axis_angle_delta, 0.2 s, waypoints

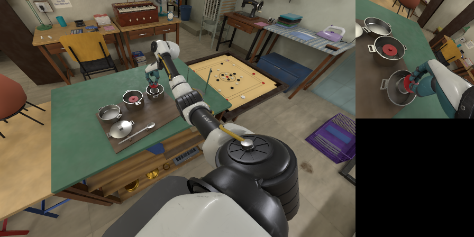R 630 -408 101, -1 0 -100, 84 54 -1, 5, tips 16 36 124, 24 55 125, 6 57 125, -10 42 56, -22 42 51. Base. Camera 70 -58 586, 43 -44 -79, -69 -73 3

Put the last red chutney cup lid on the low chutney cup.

position: 0.0 0.0 -1.7; rotation: -0.69 -0.73 0.01 0.4; gripper: 0.0; thumb: 0.1 1.1 -0.4; index: -0.1 -0.5 -0.2; middle: 0.0 -0.7 -0.3; ring: 0.0 -0.1 0.1; little: 0.1 0.0 0.0
base: 0.0 0.0 0.0
